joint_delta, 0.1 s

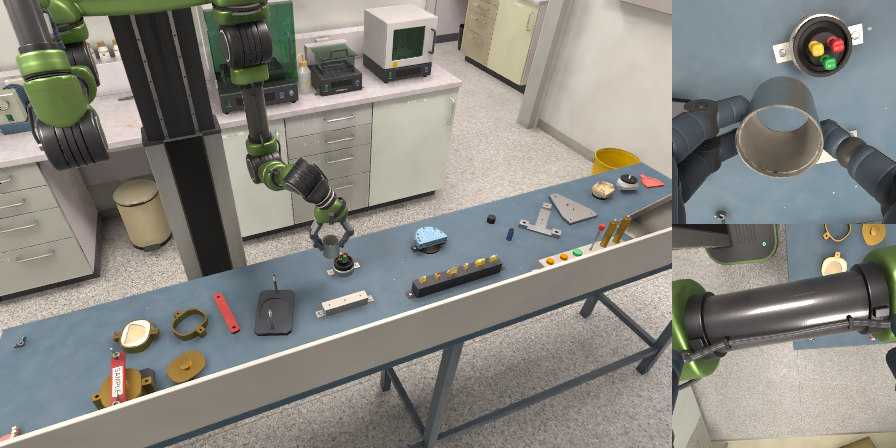R joints -5 81 124 -3 115 2, 277 -199 1552, 0 0 -100, 100 0 0, 126, tips 0 -75 146, 12 74 147, -12 74 147. L joints 6 -2 122 -35 -98 -127, 448 322 1006, 0 -1 -100, 33 94 -1, 40, tips 0 28 145, 12 -29 146, -12 -29 146. Torso joints 726. Base. Camera 1337 4 1853, -72 27 -64, 36 93 -1

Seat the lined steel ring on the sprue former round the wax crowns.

R501500500501501500500 L566482499507527487485t500472489i500523493m500522493 B500500500
